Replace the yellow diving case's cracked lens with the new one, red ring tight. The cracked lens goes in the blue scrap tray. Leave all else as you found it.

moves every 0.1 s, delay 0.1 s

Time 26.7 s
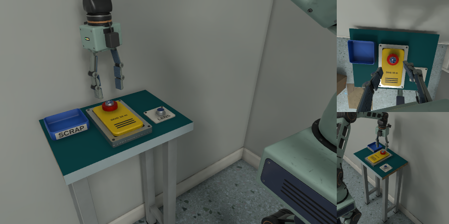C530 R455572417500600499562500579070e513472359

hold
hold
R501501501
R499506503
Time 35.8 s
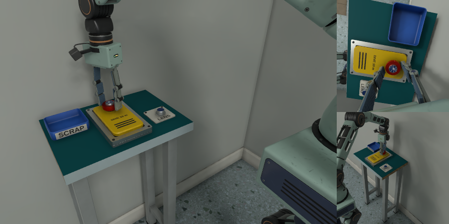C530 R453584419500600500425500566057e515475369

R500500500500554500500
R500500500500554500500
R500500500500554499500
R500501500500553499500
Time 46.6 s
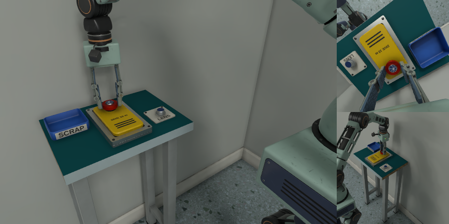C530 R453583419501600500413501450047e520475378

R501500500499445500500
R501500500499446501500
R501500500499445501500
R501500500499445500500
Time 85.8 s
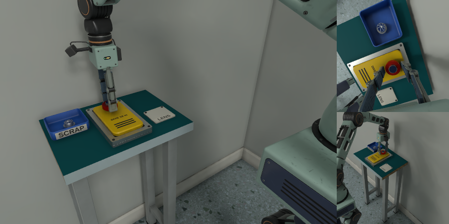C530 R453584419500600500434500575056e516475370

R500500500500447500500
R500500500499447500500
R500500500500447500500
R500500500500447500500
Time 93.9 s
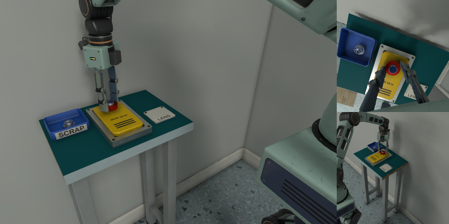C530 R453584419499600500533500594059e511478363

hold
R500496500
R500488500
R500478500500500500539
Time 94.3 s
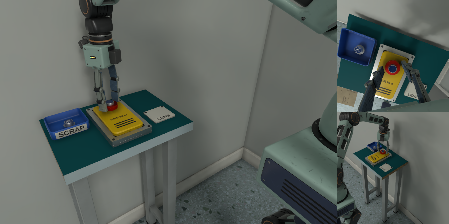C530 R453582419499600500533500594061e511477362

R500469500
R500465500
R500465500
R500470500
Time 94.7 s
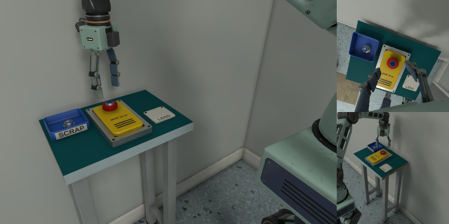C530 R453568419499600500533500594096e515471361

R500477499
R500485499
hold
R500499501
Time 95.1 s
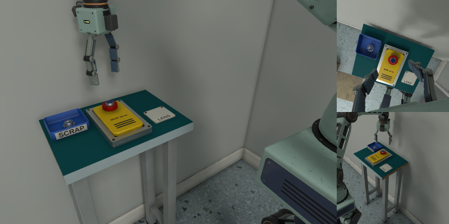C530 R453561419499600500533500594100e516469360

hold
hold
hold
hold
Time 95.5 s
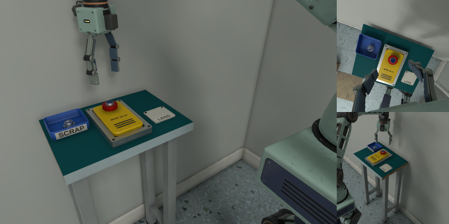C530 R453561419500600500533500594100e516469361

hold
hold
hold
hold
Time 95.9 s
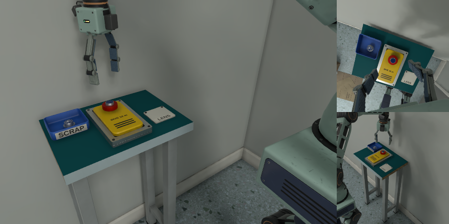C530 R453561419500600500533500594100e516469361

hold
hold
hold
hold
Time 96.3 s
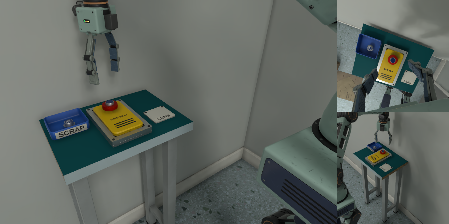C530 R453561419500600500533500594100e516469361

done
